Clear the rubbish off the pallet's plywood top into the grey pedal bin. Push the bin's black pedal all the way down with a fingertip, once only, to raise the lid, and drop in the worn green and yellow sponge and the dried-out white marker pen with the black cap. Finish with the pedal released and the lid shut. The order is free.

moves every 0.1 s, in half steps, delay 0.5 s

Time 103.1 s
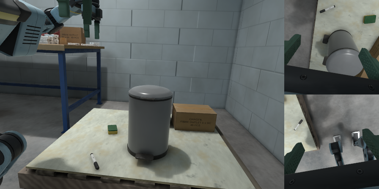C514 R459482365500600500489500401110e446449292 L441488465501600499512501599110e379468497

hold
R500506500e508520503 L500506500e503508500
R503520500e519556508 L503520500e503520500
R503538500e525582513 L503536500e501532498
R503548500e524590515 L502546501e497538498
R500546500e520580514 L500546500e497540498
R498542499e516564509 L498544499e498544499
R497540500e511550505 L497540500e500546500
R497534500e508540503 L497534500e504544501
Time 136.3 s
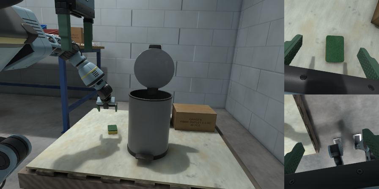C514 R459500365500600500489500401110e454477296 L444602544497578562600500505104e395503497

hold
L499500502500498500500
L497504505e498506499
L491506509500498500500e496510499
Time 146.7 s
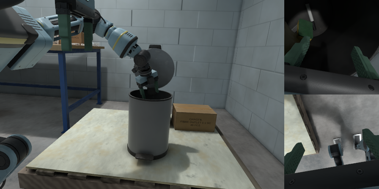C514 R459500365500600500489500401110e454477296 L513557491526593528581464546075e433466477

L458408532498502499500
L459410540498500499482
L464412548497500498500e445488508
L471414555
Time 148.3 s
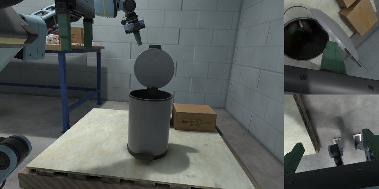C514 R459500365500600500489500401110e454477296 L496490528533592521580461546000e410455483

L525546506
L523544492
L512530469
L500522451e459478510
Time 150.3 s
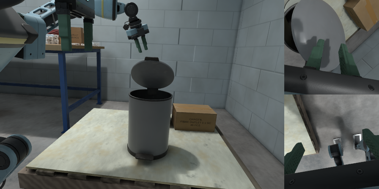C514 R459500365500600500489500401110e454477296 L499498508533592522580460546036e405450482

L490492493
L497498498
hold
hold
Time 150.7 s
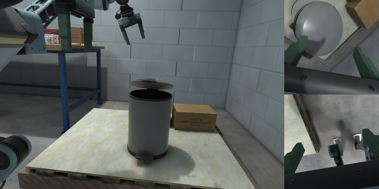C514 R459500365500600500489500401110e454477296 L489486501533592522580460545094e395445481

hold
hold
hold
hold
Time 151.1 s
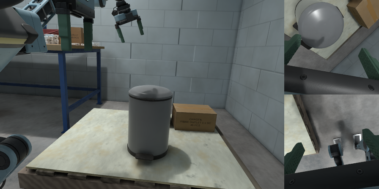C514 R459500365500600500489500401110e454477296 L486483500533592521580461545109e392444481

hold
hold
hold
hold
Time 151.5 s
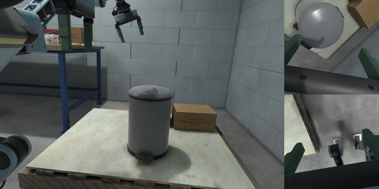C514 R459500365500600500489500401110e454477296 L486483500533592521580461545109e392444481

hold
hold
hold
hold
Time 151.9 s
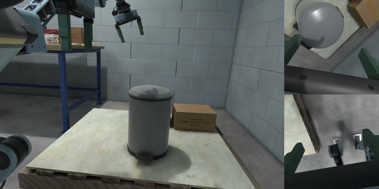C514 R459500365500600500489500401110e454477296 L486483500533592521580461545109e392444481

done
